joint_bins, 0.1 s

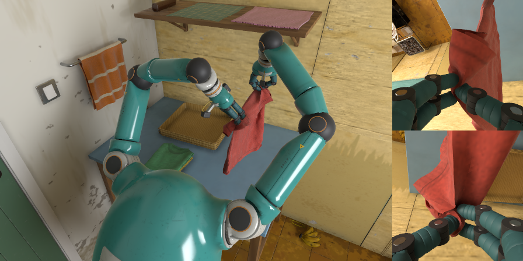R joints 159 58 -81 71 -71 96 127, 569 -98 1224, 43 17 -89, -28 96 5, 0, tips 0 -5 142, 12 7 144, -12 6 144. L joints 164 46 -63 100 -67 89 167, 345 -89 1208, 41 -37 -83, 45 88 -16, 0, tips 0 6 143, 12 -7 145, -12 -7 145. Torso joints 348. Base. Camera -355 -358 1718, 68 42 -60, 50 -87 -4

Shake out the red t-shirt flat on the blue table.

128 128 128 128 128 128 128 0 128 128 128 128 128 128 128 128 128 128 128 128 128 128 128 128 0 128 128 128 128 128 128 128 128 128 128 128 128 128
